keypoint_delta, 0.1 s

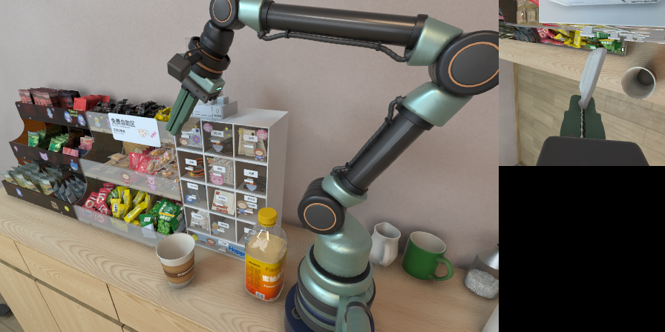R -149 145 484, -52 82 24, 75 58 -32, 2. Camera 1389, 0 43 90, 100 0 0

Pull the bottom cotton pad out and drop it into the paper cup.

R500500500497497501503503499
